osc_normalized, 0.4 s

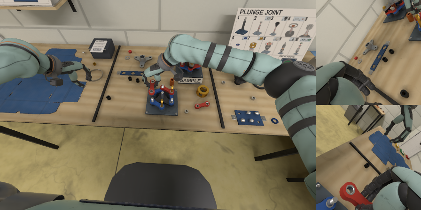R 489 54 122, 0 1 -100, 3 100 1, 11, tips 13 27 105, 18 50 106, 4 51 105. L 461 317 163, -1 0 -100, -94 35 1, 23, tips 13 -21 105, 18 -57 106, 4 -57 105. Base. Camera 139 6 542, 52 4 -86, 6 -100 -1

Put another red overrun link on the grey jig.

[0.002, -0.010, -0.011, 0.005, -0.006, 0.034, 1.00, 0.000, 0.000, 0.000, 0.000, 0.000, 0.000, 0.000, 0.000, 0.000, 0.000, 0.002, -0.001, 0.000, 0.000, 0.000, 0.42, 0.000, 0.000, 0.000, 0.000, 0.000, 0.000, 0.000, 0.000, 0.000, 0.000, 0.000, 0.000]
